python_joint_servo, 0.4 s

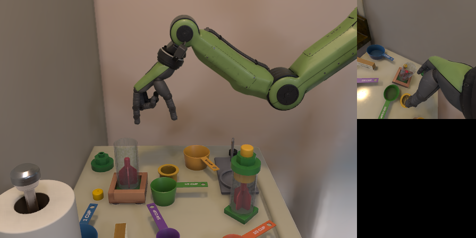R joints 44 0 82 -99 11, 646 -151 219, -16 11 -98, 97 -15 -18, 55, tips 15 -1 125, 15 95 127, 6 43 73, -10 40 66. Torso joints 816. Base. Camera 605 606 553, -2 -91 -41, -100 2 0
arm.servo_j([0.767, 0.004, 1.433, -1.724, 0.188])
arm.gripper.move(0.055)
arm.move_thumb(0.015, -0.001, 0.125)
arm.move_index(0.015, 0.095, 0.127)
arm.move_middle(0.006, 0.043, 0.073)
arm.move_ring(-0.010, 0.040, 0.066)
torso.move(0.816)
base.move(0.000, 0.000, 0.000)

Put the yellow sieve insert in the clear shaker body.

arm.servo_j([0.633, 0.034, 1.638, -1.652, 0.530])
arm.gripper.move(0.037)
arm.move_thumb(0.015, 0.011, 0.126)
arm.move_index(0.015, 0.082, 0.128)
arm.move_middle(0.006, 0.043, 0.070)
arm.move_ring(-0.010, 0.040, 0.063)
